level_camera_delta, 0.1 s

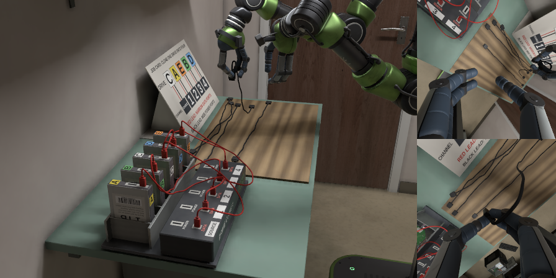R 68 429 1394, 3 99 11, 82 -9 56, 3, tips 0 -2 142, 12 12 143, -12 24 147. L 168 368 1197, -19 93 33, -30 -37 88, 31, tips 0 25 145, 12 -24 147, -12 -23 147. Base. Camera 690, -1 43 90, 100 2 0

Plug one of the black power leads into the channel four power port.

R500500500500500500497t500523484i500470483m500500500 L500500500500500500501t500500500i500500500m500500500 B500500500
